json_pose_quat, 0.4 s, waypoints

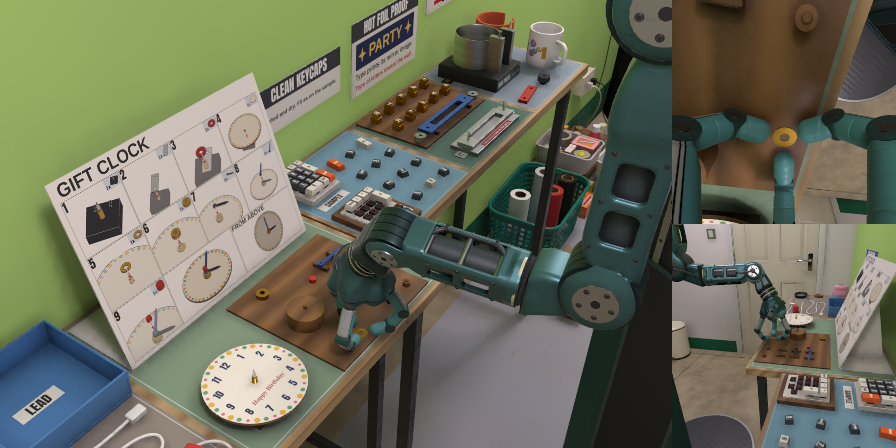R 245 -278 -2, 0 0 -100, -12 99 0, 28, tips 0 -22 136, 19 11 136, -19 11 136. Base. Camera 674 491 852, -36 -72 -59, -89 45 0
{"arm": {"position": [0.245, -0.278, -0.002], "rotation": [0.000, -0.062, 0.998, 0.001], "gripper": 0.028, "thumb": [0.000, -0.022, 0.136], "index": [0.019, 0.011, 0.136], "middle": [-0.019, 0.011, 0.136]}, "base": [0.000, 0.000, 0.000]}

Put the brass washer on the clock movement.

{"arm": {"position": [0.245, -0.278, -0.003], "gripper": 0.016, "thumb": [0.000, -0.016, 0.136], "index": [0.013, 0.008, 0.136], "middle": [-0.013, 0.008, 0.136]}, "base": [0.000, 0.000, 0.001]}
